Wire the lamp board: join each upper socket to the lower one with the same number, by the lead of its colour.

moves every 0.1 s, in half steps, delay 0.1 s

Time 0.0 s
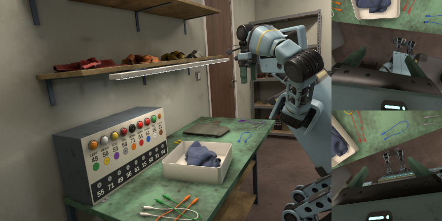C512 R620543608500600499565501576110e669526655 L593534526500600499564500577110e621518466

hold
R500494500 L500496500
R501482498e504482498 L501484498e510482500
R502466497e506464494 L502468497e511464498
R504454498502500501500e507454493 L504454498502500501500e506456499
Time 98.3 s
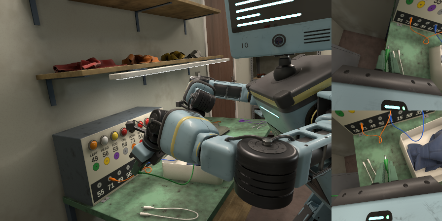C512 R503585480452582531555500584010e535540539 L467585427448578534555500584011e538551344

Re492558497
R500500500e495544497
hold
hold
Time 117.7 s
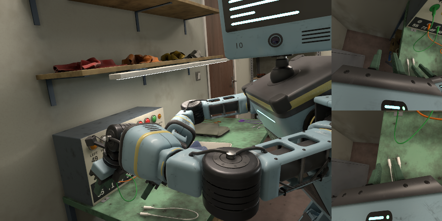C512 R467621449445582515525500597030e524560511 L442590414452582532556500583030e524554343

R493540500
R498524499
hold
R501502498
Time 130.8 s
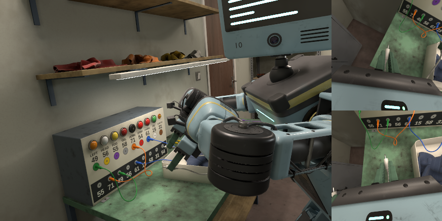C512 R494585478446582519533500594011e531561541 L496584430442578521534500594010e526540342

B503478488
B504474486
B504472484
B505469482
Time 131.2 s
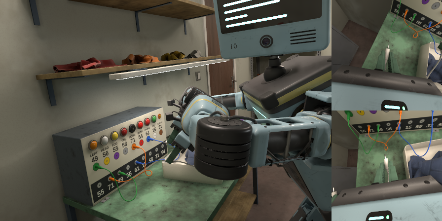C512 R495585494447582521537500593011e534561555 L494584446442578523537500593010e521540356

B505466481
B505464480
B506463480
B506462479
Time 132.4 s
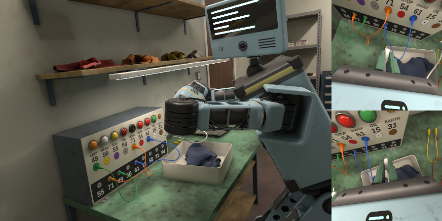C512 R505585560451582530552500585011e555561614 L496584513447578533553500585010e507540420

B503479488
B503483490
B502487493
B501492496
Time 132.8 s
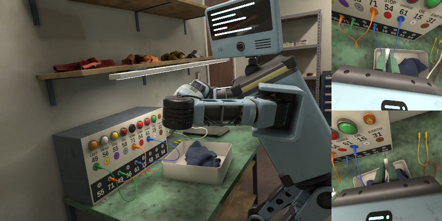C512 R508585571452582531555500584011e558561622 L498584524448578534555500583010e506540430

hold
hold
hold
hold
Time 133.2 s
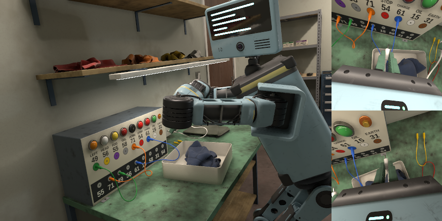C512 R508585572452582532555500583011e560561624 L498584525448578534556500583010e506540432

hold
hold
hold
L487504501
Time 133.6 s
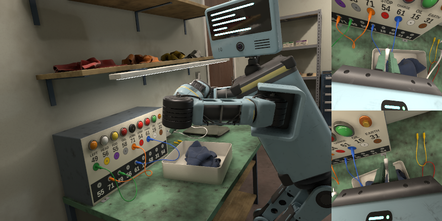C512 R508585572452582532555500583011e560561624 L498584525448578534556500583010e506540432

L472512503
L445526506
L426538510
L422554515e496530507
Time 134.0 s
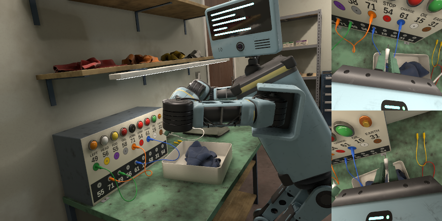C512 R508585572452582531555500583011e560561624 L487589527449579534556500583010e505545432

L432566519e494534520
L445576523e493540522
L459578525e494542527
L466576525e494542530
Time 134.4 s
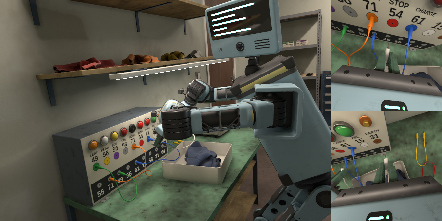C512 R508585572452582532555500583011e560561624 L475605532449579534556500583010e504553436

L468570522e496538531
L472562520
L477546516
L486534510
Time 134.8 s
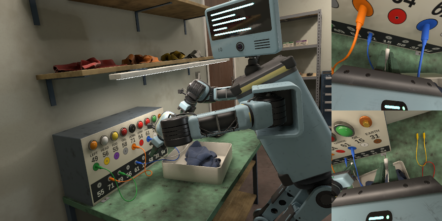C512 R508585572452582532555500583011e560561624 L469618536448578534556500583010e503560442

L491520506
L494508506
L495502504
L496498502
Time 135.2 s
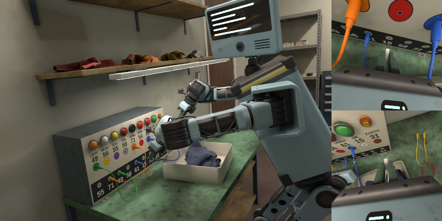C512 R508585572452582531555500583011e560561624 L467621537448578535556500583010e503562443

hold
hold
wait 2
L497502501
L494506501498498499500
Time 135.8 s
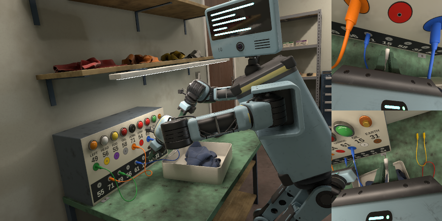C512 R508585572452582531555500583011e560561624 L467621537448578535556500583010e503562443

L493508503498498496500
L492506504
L491502506
L493500507
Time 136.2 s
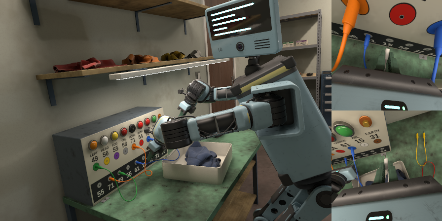C512 R508585572452582532555500583011e560561624 L465622538449580533555500584010e503562445

L491500506
L491500506
L492500504
L492500504
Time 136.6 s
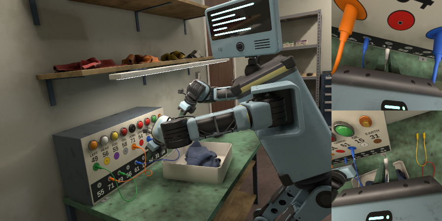C512 R508585572452582531555500583011e560561624 L463622539449580533555500584010e503562447

L491500506
L493500507
L491500506
L488500507
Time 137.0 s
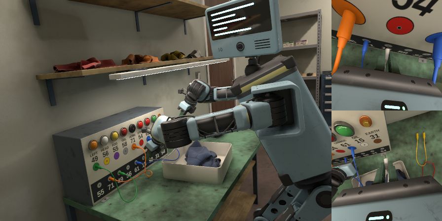C512 R508585572452582532555500583011e560561624 L462622540450580533555500584010e503562448

L487500508e499494509
L487500508
L484500509
L482502512
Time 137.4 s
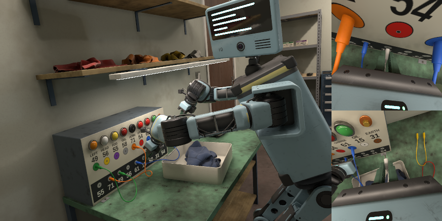C512 R509584572452582532555500583011e560561624 L461622541450580533555500584010e503561449

L479502513
L479502513
L479502513
L475502515
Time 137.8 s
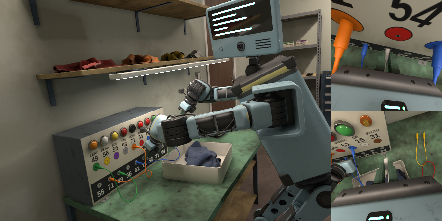C512 R509584572452582532555500583011e560561624 L460622541450580533555500584010e503562450

L496504502500500500500
L496502502501500503500
hold
hold
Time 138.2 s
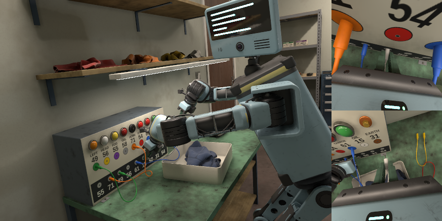C512 R508585572452582532555500583011e560561624 L460622541450581532555500584010e503562450

hold
hold
L498500503503502502500
L500500500
hold
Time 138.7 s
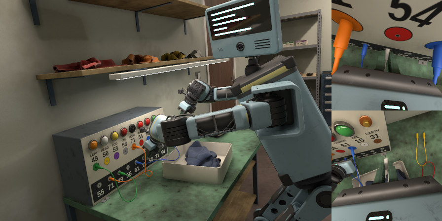C512 R508585572452582532555500583011e560561624 L460622541450580533555500583010e503562449

hold
hold
L502500501500500500517
hold
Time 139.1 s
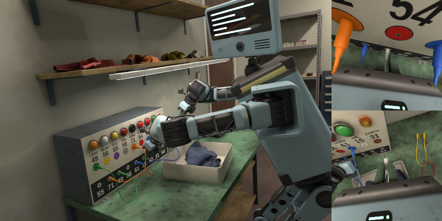C512 R508585572452582532555500583011e560561624 L460622541450580533555500583018e503562449

L500500500
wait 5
L501500498
hold
hold
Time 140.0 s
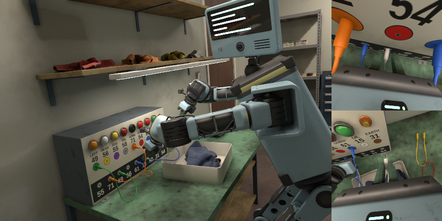C512 R508585572452582531555500583011e560561624 L460622541450580533555500583027e503562449

hold
R493504493 L508486496
R483510482e489486488 L517468490
R470518465e480470477 L525442481
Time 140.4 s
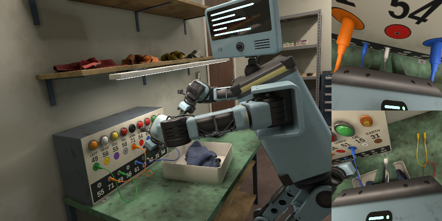C512 R507586570452582531555500583011e558560623 L462619540450580533555500583027e503560447

R455524453e469460460 L535422473
R440536450e466462453 L542412456
R432542458e471482454 L545412437
R434540477e480504462 L547416409
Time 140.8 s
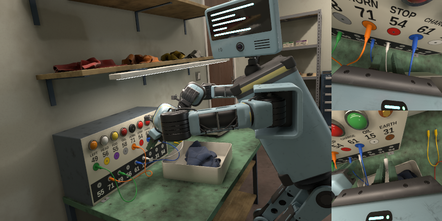C512 R494593561452582532556500583011e552553613 L470601531450580533555500583027e504551436

R443536495 L545426388498500499500
R456530509 L535452384498500496500
R468524515 L524478393496500495503e546490403
R478514514 L514494422e538492429
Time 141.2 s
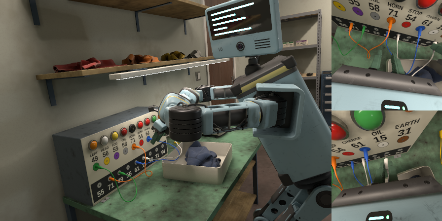C512 R484599562452582532555500583011e550557610 L478590508451581533555500583029e513546413

R489508509 L507500454
R491502506 L502502479
R494502506 L500502493499500497500
hold
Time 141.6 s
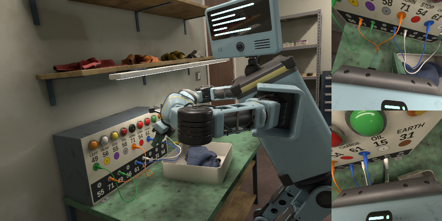C512 R482600564452582532555500583011e550557610 L479590501451581532555500583030e516545407

R499500502
R500500500
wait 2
R497500501
R495502504
R491502506
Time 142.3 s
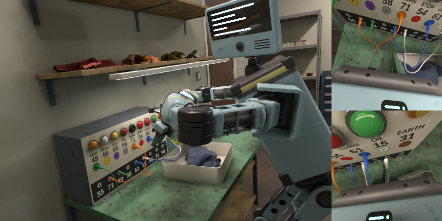C512 R482600564452582532555500583011e550557611 L479590501452582532555500583030e516545407

R491502506
R491500506
R491500506501498498500
R491500506
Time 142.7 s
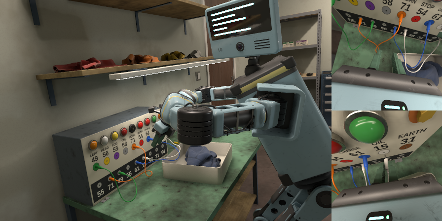C512 R480601565452582532555500583011e550557611 L479590501452582532555500583030e516545407

R489500505500500500500
R491500506
R490500508
R490500508
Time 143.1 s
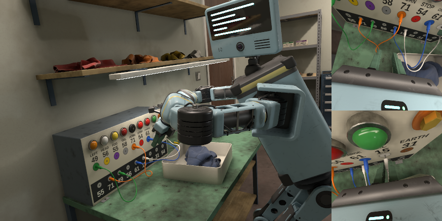C512 R478601566452582531555500584011e550557610 L479590501452582532555500583030e516545407

R487500508
R486500510
R485500512
R482502512
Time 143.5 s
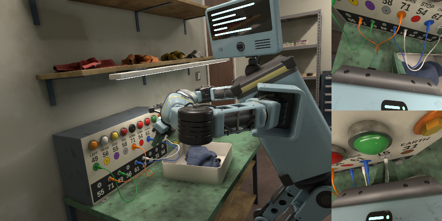C512 R477601567453583531555500584011e550557610 L480590501452582532555500583030e516545407

R480502515
R477502516
R476502518
R476502518
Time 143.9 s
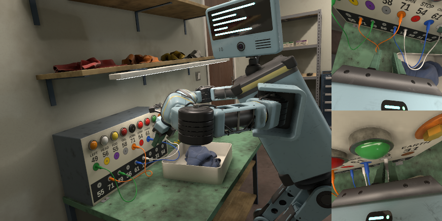C512 R476601568454583531555500584011e550557610 L480589501452582532555500583030e516545407

R472502520e501492503
R496504502500500500500
hold
hold
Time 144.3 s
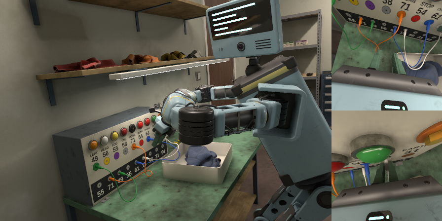C512 R476600568454584530555499584011e550557610 L480590501452582532555500583030e516545407

hold
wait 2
R500500500
hold
hold
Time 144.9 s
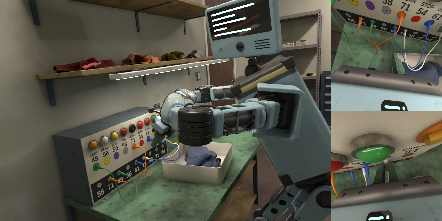C512 R476601568454583530555499584011e550557610 L479590501452582532555500583030e516545407

hold
R500500500500500500516
hold
hold
hold
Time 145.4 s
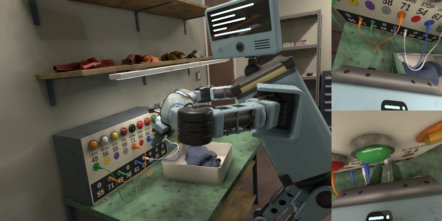C512 R476601568454583530555499584027e550557610 L479590501452582532555500583030e516545407

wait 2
R509492494
R521482487
R537468481500494500500
R549460485500486500500
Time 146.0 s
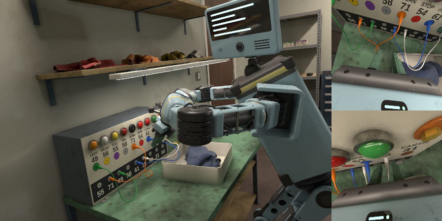C512 R479598566454584530554499584027e551555611 L479590501452582532555500583030e516545407

R550472505500468500500
R544496527500450500500e553498582
R542516548500434500500e577508603
R545526559500424500500e599516611
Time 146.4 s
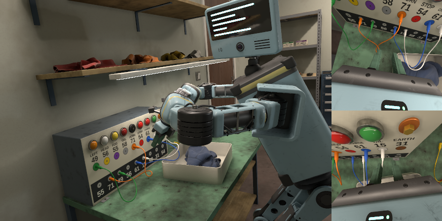C512 R488594567448583519534499594027e557554621 L479590501452582532556500583030e516545407

R549530562500422500500e612520605
R552526559501424503500e615514587
R552526555501428503500e607502567
R552524552500434500500e593498551
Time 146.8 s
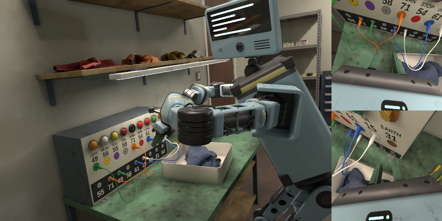C512 R500600581446583485472500596027e585557646 L479590501452582532556500583030e516545407

R551524549500438500500e582502539
R553522550500438500500
R555520551500438500503
R557524558500440500500
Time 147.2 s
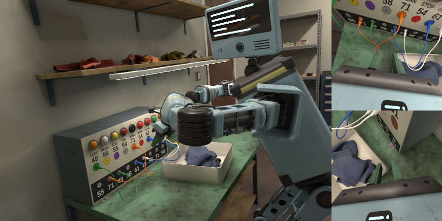C512 R511604592458583462433500574027e601558653 L479590501452582532555500583030e516546407

R558526568500440500500e551522510
R549526577499444502500e537522506
R529526590499456502500
R502522593500472500500
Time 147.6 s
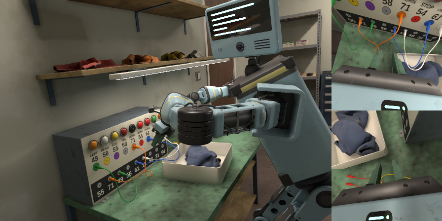C512 R521609605475582449410500545030e609561654 L479590501452582532555500583030e516545407

R476514582500486500500
R460510562
R455506542
R459502528
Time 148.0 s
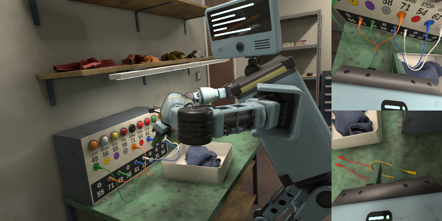C512 R517613623482581445405500532030e603564652 L479590501452582532555500583030e516545407

R472500517
R483500510
hold
hold
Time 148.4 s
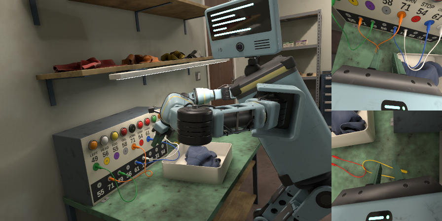C512 R512613627482582445405500532030e599565651 L479590501452582532555500583030e516545407

hold
B499499499
B496496494
B489491486
B482485477
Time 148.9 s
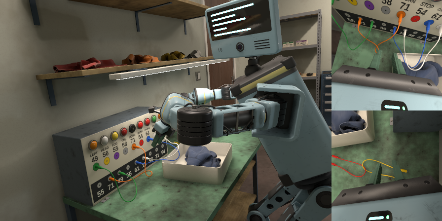C512 R513613628481582446406500533030e600564652 L480590502452582533556500583030e516545408

R505498503 B476480469
B470475462
B466472456
B462469452
